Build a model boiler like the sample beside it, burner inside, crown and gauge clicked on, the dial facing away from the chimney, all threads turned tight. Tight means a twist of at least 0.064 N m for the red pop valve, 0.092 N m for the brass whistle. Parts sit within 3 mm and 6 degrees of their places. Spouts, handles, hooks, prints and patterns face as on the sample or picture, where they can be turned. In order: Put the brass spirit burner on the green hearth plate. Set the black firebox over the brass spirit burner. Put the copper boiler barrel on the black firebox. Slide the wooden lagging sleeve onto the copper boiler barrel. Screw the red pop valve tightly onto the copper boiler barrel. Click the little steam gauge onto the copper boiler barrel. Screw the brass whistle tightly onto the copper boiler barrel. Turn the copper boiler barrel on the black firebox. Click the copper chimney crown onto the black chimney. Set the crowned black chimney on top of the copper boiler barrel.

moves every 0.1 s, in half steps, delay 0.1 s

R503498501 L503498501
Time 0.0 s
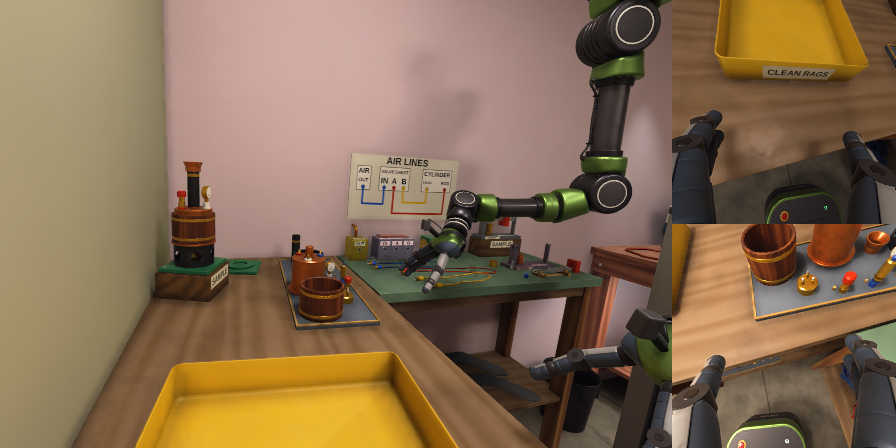C510 R553566448438578489487504599126t500425646i512574647m488574647e670507465 L573566332435575509498486599126t500575645i512426647m488426647e680507357

R501490502501500502500 L499492498499500503500
R497478505500502506500 L494480494497500505500
R493454511502502512500 L484458489493500511500
R489426516501504516500 L475434483490500514500
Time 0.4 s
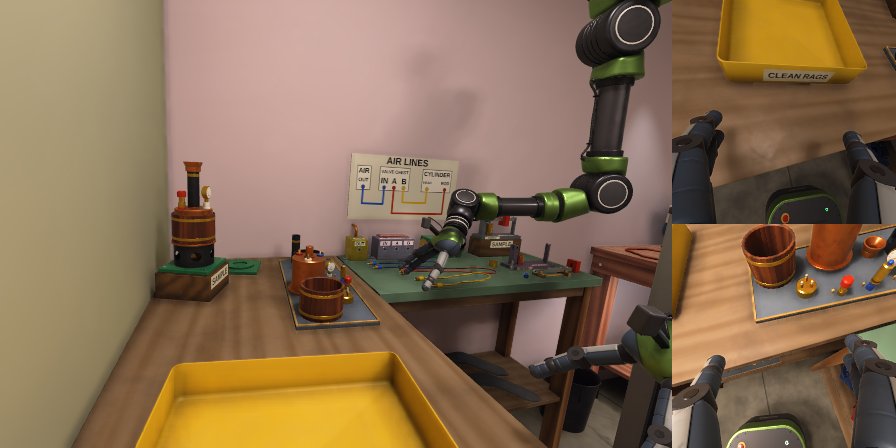C510 R553564448437577490487503599126t500425646i512574647m488574647e671507465 L572564332433574509498487599126t500575645i512426647m488426647e680507357

R486402521501504523500 L470410478485500520500
R487384523502506527500 L467392475485500524500
R491374524503506528500 L467388477483500525500
R495368525504508530500 L473392482485500524500
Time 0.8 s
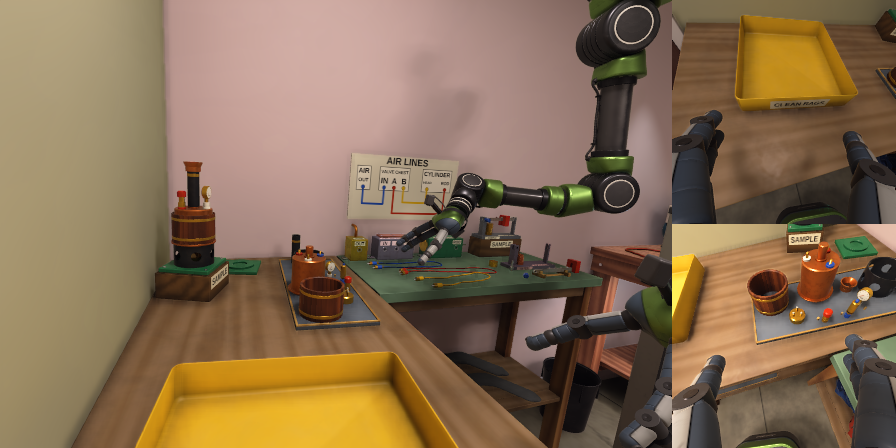C510 R550547452427568492490500599126t500425646i512574647m488574647e675506465 L567549328426567503499495600126t500575645i512426647m488426647e680507357

R502366525504506530500 L481412487487500519500
R508366525504506530500 L489434491490500516500
R511374522503506528500 L494460496
R515384520504506526500
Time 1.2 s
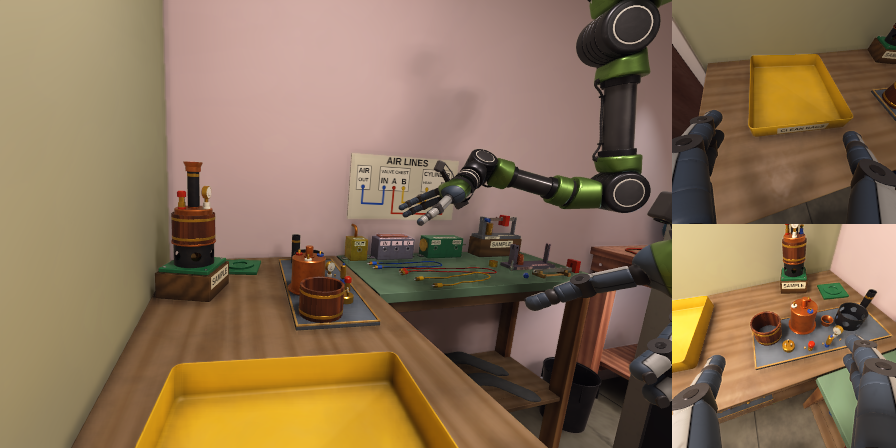C510 R550525456416555496494497600126t500425646i512574647m488574647e680505463 L563535325419558498500502600126t500575645i512426647m488426647e680507357

R513406515502504520500 L500492500
R512430511503504516500
R509458508501502510500
R506478504
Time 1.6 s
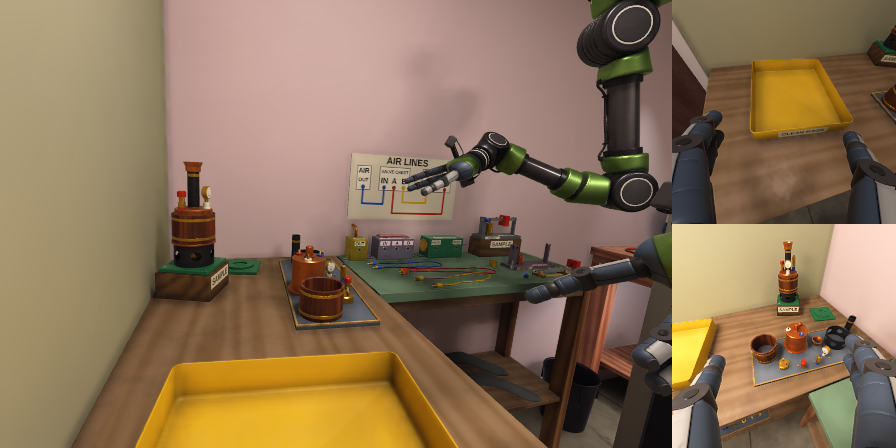C510 R552509458411545500497495600126t500425646i512574647m488574647e683504462 L562533325418557498500503600126t500575645i512426647m488426647e680507357

hold
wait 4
L504498501
R504498501
hold
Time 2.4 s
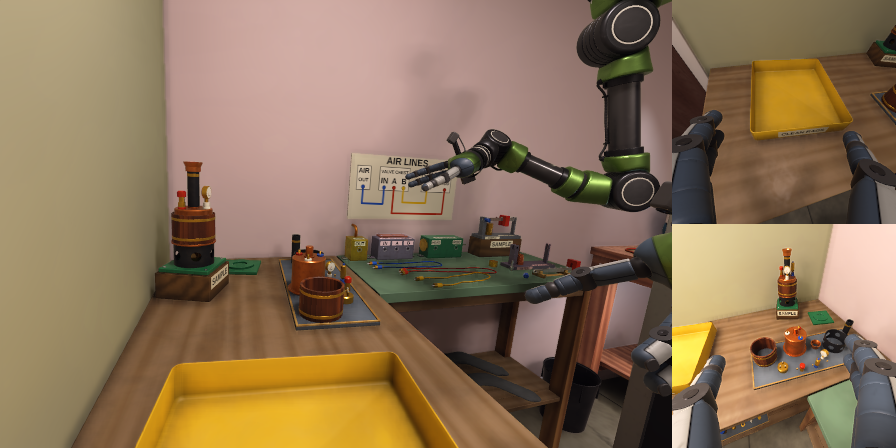C510 R552507459410543500497494600126t500425646i512574647m488574647e684504462 L563533325418557498500503600126t500575645i512426647m488426647e680507357

hold
hold
R503500501 B501500500
B506498501
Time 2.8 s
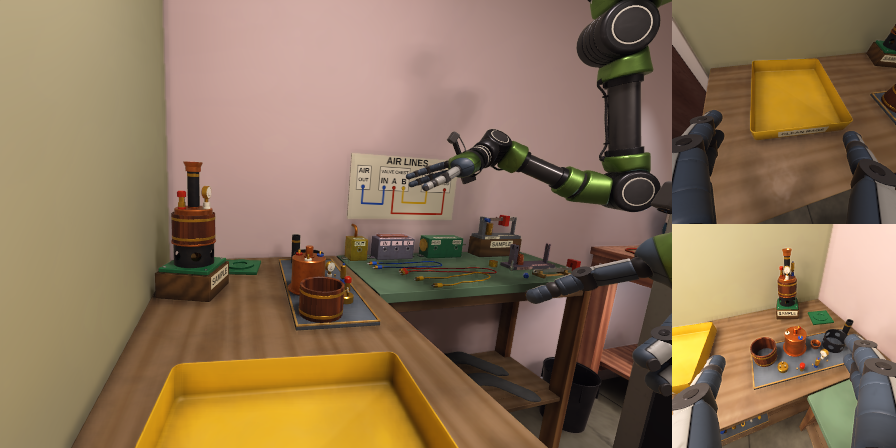C510 R552507459410543500497494600126t500425646i512574647m488574647e684504462 L563533325418558498500503600126t500575645i512426647m488426647e680507357

B515494503
B526490505
B536487507
B545485508
